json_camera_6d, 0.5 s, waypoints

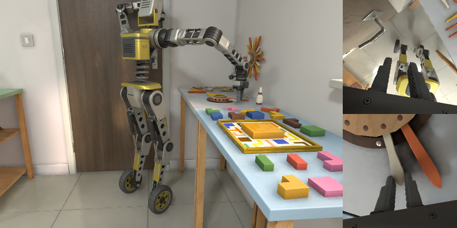R 421 -88 1482, 0 97 26, 72 -18 67, 16. L -109 -672 1926, 0 97 26, 71 18 -68, 28. Base. Camera 1145, 0 -97 -26
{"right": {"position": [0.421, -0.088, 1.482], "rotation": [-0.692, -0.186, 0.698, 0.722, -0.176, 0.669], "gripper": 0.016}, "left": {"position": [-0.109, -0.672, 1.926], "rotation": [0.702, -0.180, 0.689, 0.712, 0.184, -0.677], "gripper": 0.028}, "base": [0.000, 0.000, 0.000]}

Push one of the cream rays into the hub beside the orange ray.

{"right": {"position": [0.401, -0.094, 1.504], "rotation": [-0.701, -0.185, 0.689, 0.713, -0.178, 0.678], "gripper": 0.000}, "left": {"position": [-0.109, -0.672, 1.926], "rotation": [0.701, -0.181, 0.689, 0.713, 0.182, -0.677], "gripper": 0.028}, "base": [0.000, 0.000, 0.000]}
